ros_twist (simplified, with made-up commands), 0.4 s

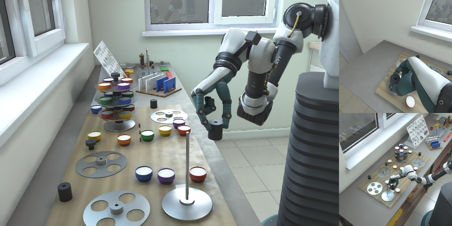R 552 -312 232, 38 33 -86, 66 -75 0, 15, tips 15 25 124, 16 65 125, 6 45 64, -10 43 56, -22 42 51. Base. Camera 1164 -142 504, -84 -40 -36, -42 91 -1

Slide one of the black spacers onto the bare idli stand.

twist: {linear: {x: 0.070, y: -0.113, z: 0.053}, angular: {x: 0.00, y: 0.00, z: 0.00}}
gripper: {position: 0.000}
thumb: {thumb_x: 0.001, thumb_y: 0.003, thumb_z: -0.002}
index: {index_x: 0.000, index_y: 0.000, index_z: 0.000}
middle: {middle_x: 0.000, middle_y: 0.000, middle_z: 0.000}
ring: {ring_x: 0.000, ring_y: 0.001, ring_z: 0.002}
little: {little_x: 0.000, little_y: 0.000, little_z: 0.000}
cmd_vel: {linear: {x: 0.000, y: 0.000}, angular: {z: 0.000}}
